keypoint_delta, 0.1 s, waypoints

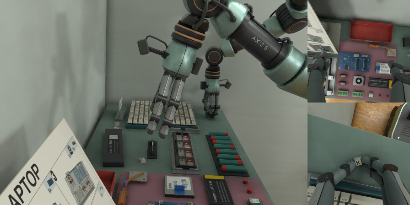R 246 438 1519, 1 100 0, 30 0 -96, 12, tips 0 -16 146, 12 14 147, -12 13 147. L 16 217 717, -31 95 -1, -3 0 100, 126, tips 0 75 145, 12 -74 147, -12 -74 147. Base. Camera 1255, 1 26 97, 100 -5 0

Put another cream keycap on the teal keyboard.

R501501499503500489496501512t500505500i500495500m500493500 L499499500502501500502502500 B500500500
